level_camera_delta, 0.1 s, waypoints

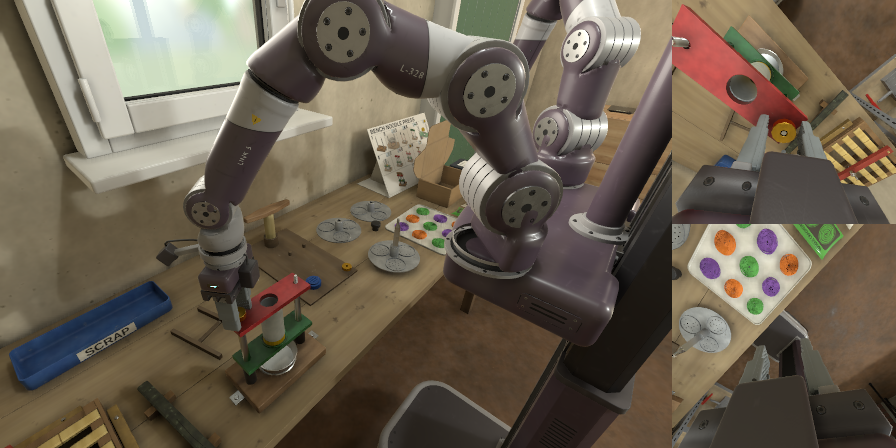R 448 393 926, 0 100 0, 98 0 19, 42. L -169 446 410, 0 100 0, -16 0 -99, 39. Base. Camera 666, 1 53 85, 100 -1 0

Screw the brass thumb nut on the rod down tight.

R500500500500499500500 L499500499500600501461 B501500500
